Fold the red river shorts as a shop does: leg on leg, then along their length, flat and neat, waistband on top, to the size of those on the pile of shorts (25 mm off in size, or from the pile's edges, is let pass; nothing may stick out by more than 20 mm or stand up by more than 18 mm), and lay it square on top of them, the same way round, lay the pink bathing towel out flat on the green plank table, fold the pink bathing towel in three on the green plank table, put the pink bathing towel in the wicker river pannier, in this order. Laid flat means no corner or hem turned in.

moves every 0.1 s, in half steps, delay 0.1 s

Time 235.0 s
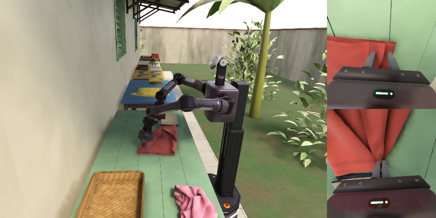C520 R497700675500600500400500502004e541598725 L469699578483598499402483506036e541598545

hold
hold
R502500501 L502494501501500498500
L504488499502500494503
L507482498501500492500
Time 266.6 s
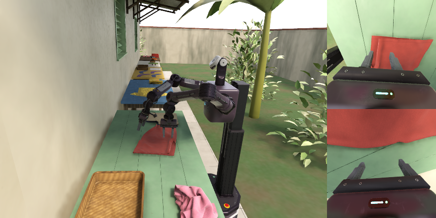C520 R459684634472596499473491404100e530593684 L513671572500600500400500510047e565573524

R523476512499498496500
R527476513501498496500
R532474512501498496500
R536476514501498496500
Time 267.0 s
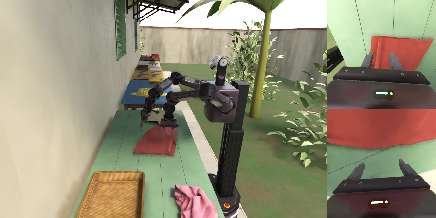C520 R464679637475597499475492404100e531589688 L513671572500600500400500510047e565573524

R539478515501498496500
R544478514
R546480515501498496500
R548482516
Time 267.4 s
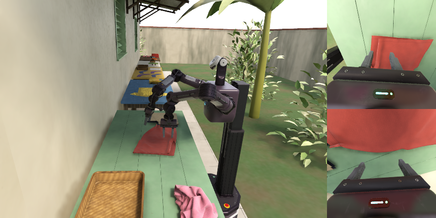C520 R473674640477597499476494403100e533584695 L513671572500600500400500510047e565573524

R546484513499498496500e512482523
R537488510
R527492507501498498500
hold
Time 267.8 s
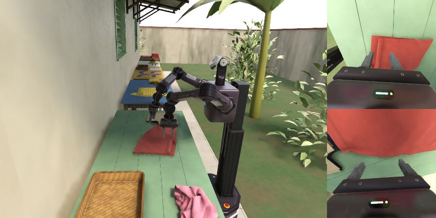C520 R481671642479598499477494403100e536580701 L514671572500600500400500510047e565573524

R506498502
hold
hold
R511498504 L503502505500500500497
R523500507501498498500 L503506509
